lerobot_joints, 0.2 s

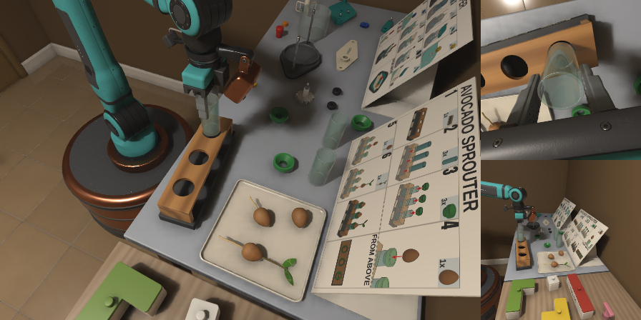R joints 21 -9 103 -1 87 -21, 526 -179 1016, -2 0 -100, 0 100 0, 44. Camera 762 -615 1474, -20 56 -80, 94 35 1
{"j1.pos": 20.8, "j2.pos": -9.3, "j3.pos": 103.3, "j4.pos": -0.5, "j5.pos": 86.6, "j6.pos": -20.8, "grip.pos": 40}

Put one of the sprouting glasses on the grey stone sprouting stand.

{"j1.pos": 20.8, "j2.pos": -9.3, "j3.pos": 105.5, "j4.pos": -0.5, "j5.pos": 84.2, "j6.pos": -20.8, "grip.pos": 31}
